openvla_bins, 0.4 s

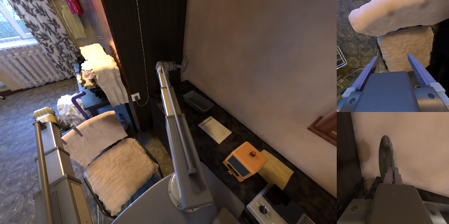R 118 -397 1062, 74 -25 62, 65 48 -59, 4. L -605 171 781, 0 66 75, 77 -47 42, 80. Camera 1538, 0 -66 -75

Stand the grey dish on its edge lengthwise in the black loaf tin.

146 161 100 122 108 102 1 128 128 128 128 128 128 255
